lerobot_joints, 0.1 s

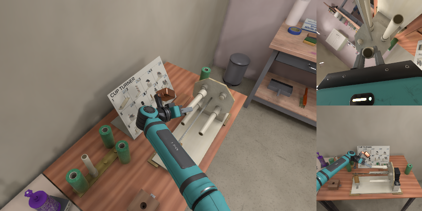R joints 44 8 91 -72 85 44, 409 -634 250, -63 -70 -33, 61 -19 -77, 26. Base. Camera 373 -38 948, 19 -63 -76, -95 -31 2
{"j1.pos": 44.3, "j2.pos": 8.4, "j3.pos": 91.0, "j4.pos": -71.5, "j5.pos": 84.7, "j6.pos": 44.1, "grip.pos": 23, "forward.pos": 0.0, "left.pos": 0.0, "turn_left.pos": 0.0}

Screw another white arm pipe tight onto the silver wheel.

{"j1.pos": 45.0, "j2.pos": 8.8, "j3.pos": 90.5, "j4.pos": -71.7, "j5.pos": 84.1, "j6.pos": 43.8, "grip.pos": 0, "forward.pos": 0.0, "left.pos": -0.1, "turn_left.pos": 0.0}
